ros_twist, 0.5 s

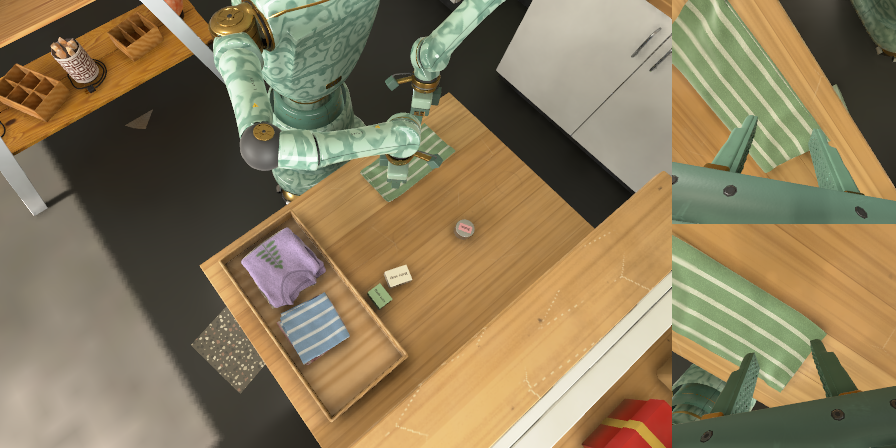R 534 -78 84, -1 12 -99, 71 -70 -9, 55. L 446 72 75, 20 -15 -97, -63 74 -24, 55. Base. Camera 820 -493 1011, -28 21 -94, 61 79 -1

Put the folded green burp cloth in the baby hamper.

right_twist: {linear: {x: 0.019, y: 0.056, z: -0.011}, angular: {x: -0.14, y: 0.16, z: -0.52}}
right_gripper: {position: 0.059}
left_twist: {linear: {x: 0.007, y: -0.049, z: -0.010}, angular: {x: 0.21, y: -0.02, z: -0.44}}
left_gripper: {position: 0.059}
cmd_vel: {linear: {x: 0.000, y: 0.000}, angular: {z: 0.000}}
